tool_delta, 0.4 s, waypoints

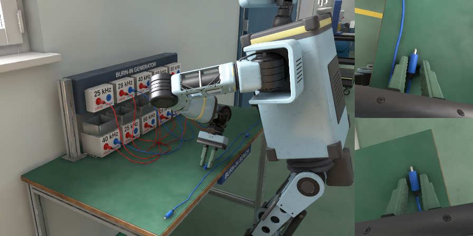R 485 608 1697, 27 87 42, 84 0 -54, 21. L 112 608 1112, -27 87 -42, -83 0 55, 22. Base. Camera 624, 0 35 94, 100 0 0

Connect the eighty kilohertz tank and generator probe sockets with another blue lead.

R499500502500500500479 L499500501500500500478 B500500500
